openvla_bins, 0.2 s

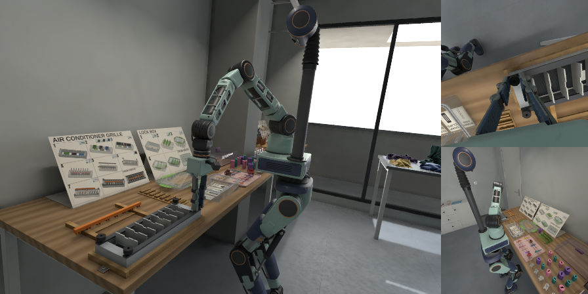R -85 213 925, -9 98 17, -50 10 -86, 23. Base. Camera 1211, 8 -98 -17

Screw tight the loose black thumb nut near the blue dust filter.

128 128 128 120 216 143 0 128 128 128
